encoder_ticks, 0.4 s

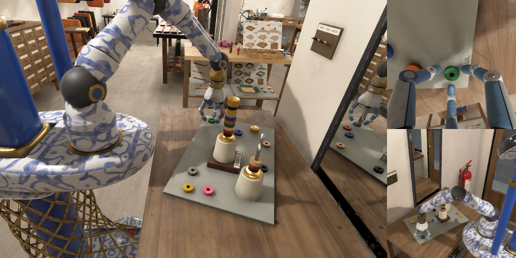R joints -55 46 -28 96 28 46 -115, 462 291 895, -1 1 -100, -64 77 1, 47, tips 0 -31 146, 27 16 147, -27 16 147. Torso joints 578. Base. Camera 323 -561 1382, 6 84 -54, 100 -3 6
1417,2566,1733,3141,2371,2567,738,47,0,-31,146,27,16,147,-27,16,147,578,0,0,2048

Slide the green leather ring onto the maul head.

1421,2576,1740,3140,2374,2557,737,34,0,-25,146,20,12,147,-20,12,147,578,0,0,2048
